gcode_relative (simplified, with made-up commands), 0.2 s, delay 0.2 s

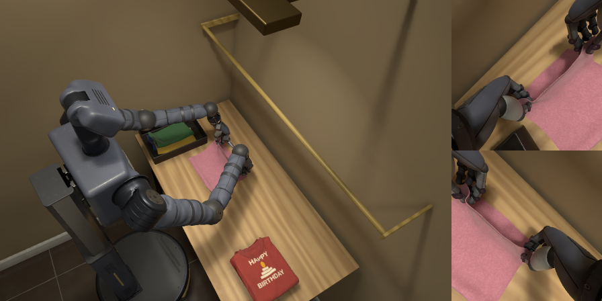R 592 -67 874, -36 11 -93, 93 5 -35, 0, tips 16 44 123, 21 56 126, 4 56 125, -12 50 122, -28 53 109. L 625 119 874, -37 1 -93, -87 36 35, 0, tips 15 -46 121, 21 -57 125, 4 -56 124, -13 -53 121, -28 -55 109. Base. Camera -48 -697 2248, 39 44 -81, 78 -62 4

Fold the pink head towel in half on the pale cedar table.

T1 G91 G1 X4.3 Y-0.3 Z-5.7 A0.1 B0.4 C-0.5 S0.0
T2 G91 G1 X1.7 Y0.6 Z-5.7
